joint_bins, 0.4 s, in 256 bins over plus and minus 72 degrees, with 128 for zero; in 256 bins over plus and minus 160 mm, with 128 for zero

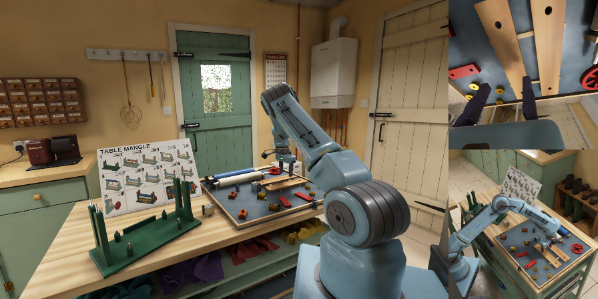R joints 47 52 -34 79 12 68 27, 308 -555 952, 0 0 -100, 74 -68 0, 57. Torso joints 552. Base. Camera 144 460 1291, 41 -89 -21, -91 -41 -6

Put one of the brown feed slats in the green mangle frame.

130 131 129 126 129 127 127 203 128 128 128 128
